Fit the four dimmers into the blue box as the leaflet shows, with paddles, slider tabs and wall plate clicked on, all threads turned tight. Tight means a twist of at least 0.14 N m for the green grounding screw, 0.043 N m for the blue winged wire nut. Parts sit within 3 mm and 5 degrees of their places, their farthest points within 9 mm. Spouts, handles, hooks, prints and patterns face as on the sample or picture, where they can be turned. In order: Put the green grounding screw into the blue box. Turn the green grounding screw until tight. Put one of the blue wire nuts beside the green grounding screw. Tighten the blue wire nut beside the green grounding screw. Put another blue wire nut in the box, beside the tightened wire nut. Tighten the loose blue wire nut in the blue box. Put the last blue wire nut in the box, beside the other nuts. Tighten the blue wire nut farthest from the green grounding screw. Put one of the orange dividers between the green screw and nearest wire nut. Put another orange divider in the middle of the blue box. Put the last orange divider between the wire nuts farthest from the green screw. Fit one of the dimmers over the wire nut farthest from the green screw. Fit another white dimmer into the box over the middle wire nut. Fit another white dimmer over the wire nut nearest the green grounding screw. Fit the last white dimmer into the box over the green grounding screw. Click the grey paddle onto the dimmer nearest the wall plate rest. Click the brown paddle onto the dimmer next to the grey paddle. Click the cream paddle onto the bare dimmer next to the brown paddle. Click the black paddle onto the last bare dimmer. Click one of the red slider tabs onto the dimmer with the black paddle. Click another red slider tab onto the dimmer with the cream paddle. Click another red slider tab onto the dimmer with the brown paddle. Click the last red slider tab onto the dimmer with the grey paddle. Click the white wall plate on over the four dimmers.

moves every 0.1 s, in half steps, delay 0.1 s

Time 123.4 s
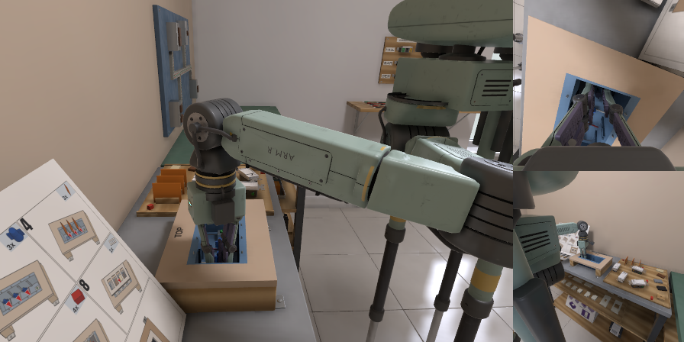C521 R487588367500600500413500450017e566537325

R500500497500372500500
R500500500500372500500
R500500500501372501500
R500500500500372500500
R501500499500374500500
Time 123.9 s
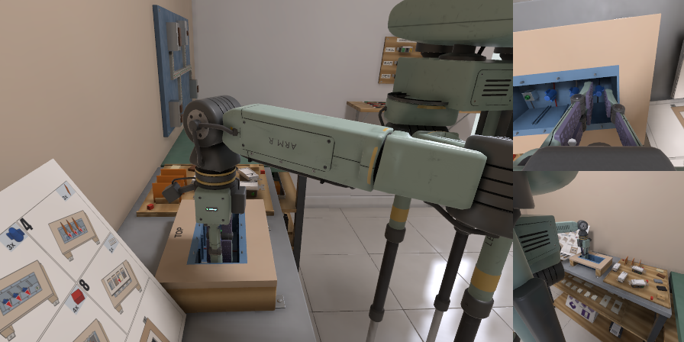C521 R487587367500600500519500402018e568529326

R500500500500374500500
R500500500500374500500
R500500500500374500500e504472507
R500506500500374500500
R500512500500386500495
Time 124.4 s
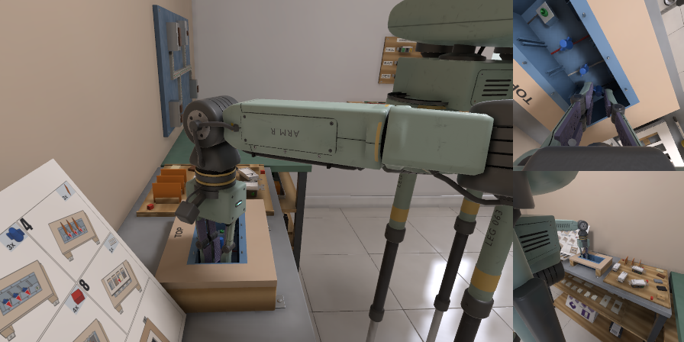C521 R487587367500600500593500462018e568522328

R500510500500472500500
R503504500501564501490
R501500499501616501500
R500500500500628500500
R500500500500628500500
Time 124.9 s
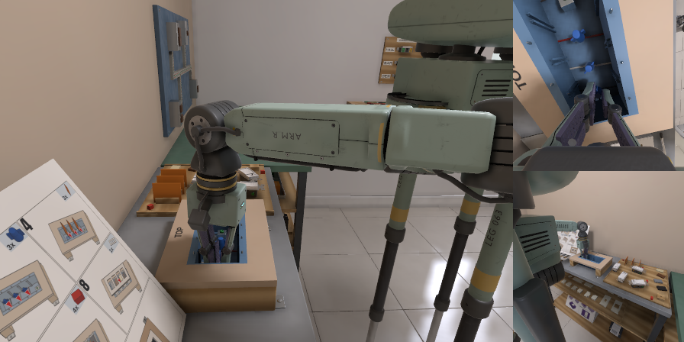C521 R487589367500600500594500465010e569523327

R500500500500628500500e494540491
R500500500500628500500
R500500500500626500500
R500500500500628500500
R500500500500626500500
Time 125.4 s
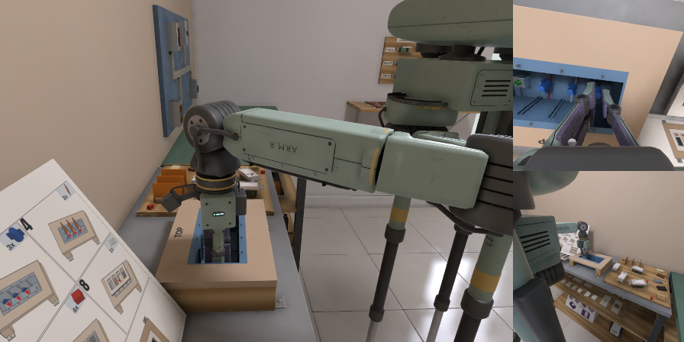C521 R487589367500600500499500400009e567532325

R499500501500630500500
R499500501500630500500
R499500501500626500500
R499500501500618500500
R500500500500578500500
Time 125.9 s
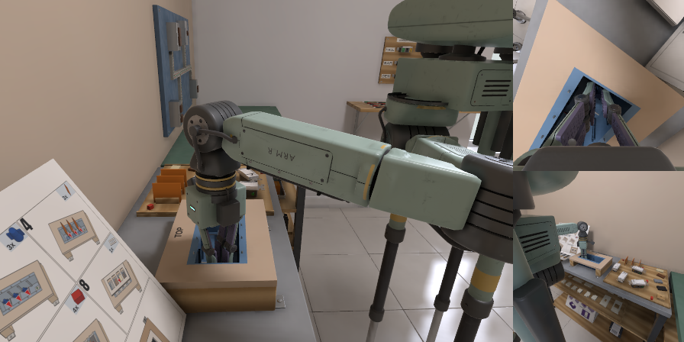C521 R487589367500600500409500458009e566538325

hold
hold
hold
R500492500500450500509
R501488501500400500500e500482503
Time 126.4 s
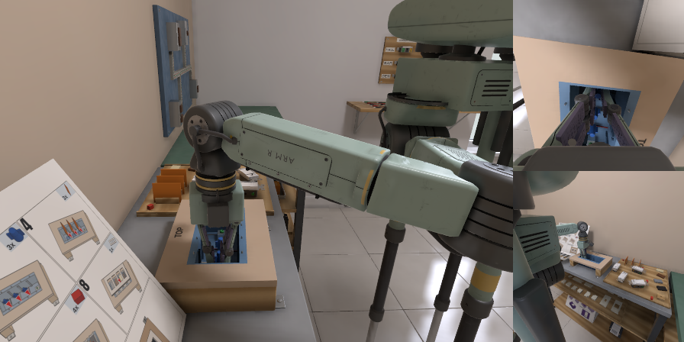C521 R487589367500600500402500479009e566538325

R501488501500374500500
R500496500500372500500
R500500497500372500500
R500500500500370500500
R500500500501372501500
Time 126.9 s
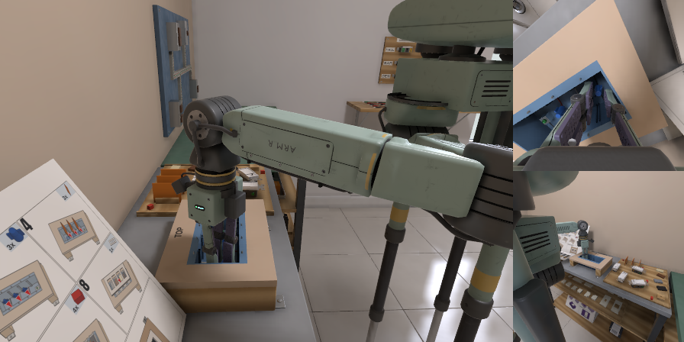C521 R487587367500600500474500404018e567531326

R500500500501374501500
R501500499500374500500
R500500500500370500500e503472506
R500498500500374500500
R501502501501372499500
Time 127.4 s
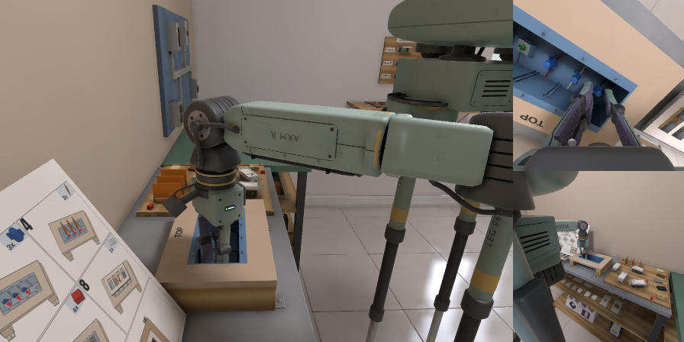C521 R487587367500600500575500434018e568523327

R500506500500372500500
R500512500500388500495
R501510499500470500500
R501504499500562500490
R501500499500616500500
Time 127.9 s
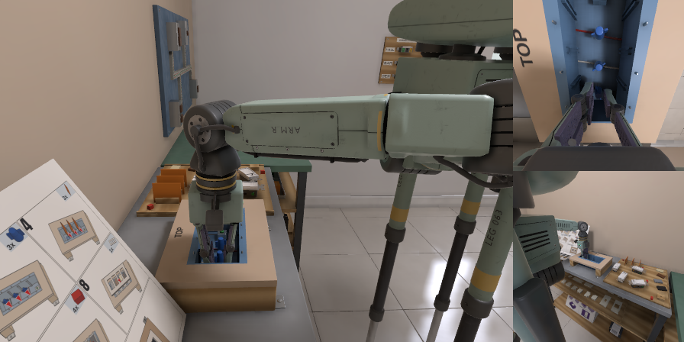C521 R487589367500600500600500496011e569520328

R500500500500628500500
R500500500500628500500e497542489
R500500500500628500500
R500500500500628500500
R500500500500626500500
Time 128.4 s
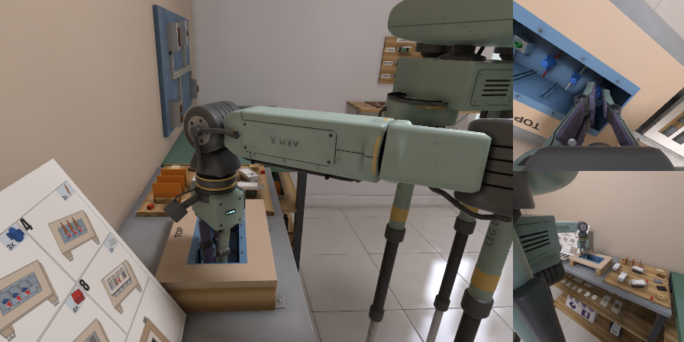C521 R487589367500600500542500409010e568529326

R500500500500628500500
R500500500500628500500
R500500500501630499500
R500500500500628500500
R500500500500626500500
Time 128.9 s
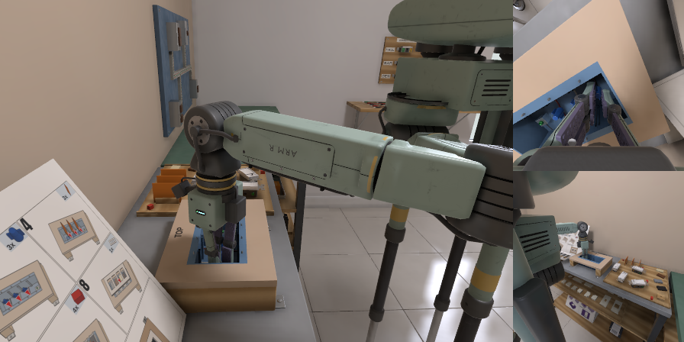C521 R487589367500600500436500423009e567535325

R500500500500622500500e493528499
R499500501500578500500
R500500500500532500500
hold
hold
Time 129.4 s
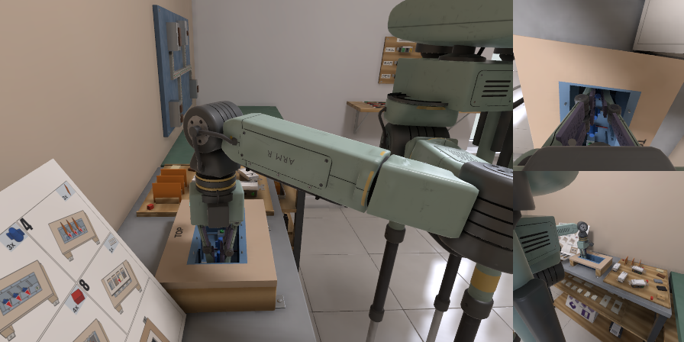C521 R487589367500600500402500481009e566539324

R500494500500450500509
R501488501500400500500
R501486501500374500500
R501494499500372500500
R499500499500374500500
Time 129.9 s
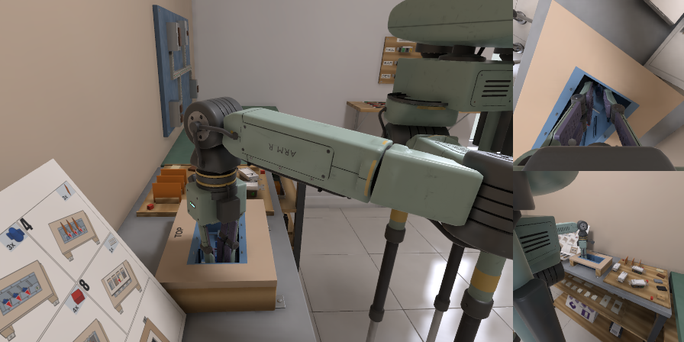C521 R487587367500600500435500424018e567533325

R500500500500372500500
R500500500500372500500
R500500500500372500500
R500500500500372500500e504476504
R500500500500372500500
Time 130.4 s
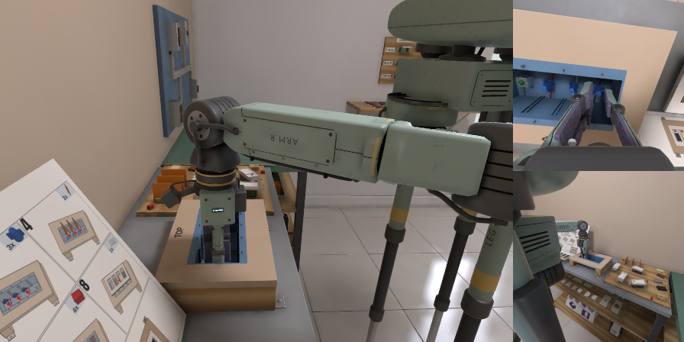C521 R487587367500600500528500404018e568527326

R500500500501374501500
R500502500500370500500
R500506500500372500500
R500512500500380500490e500498500
R503508500501424501500e500520494
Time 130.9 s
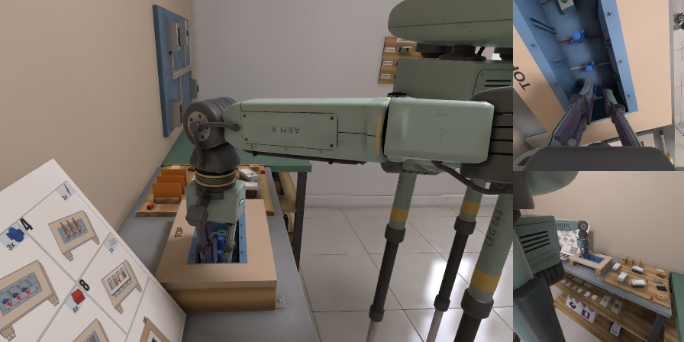C521 R487588367500600500600500496018e568519328

R503504500500476500500e501522493
R501500499500544500500
R500500500500596500500
R500500500500620500500
R500500500500626500497
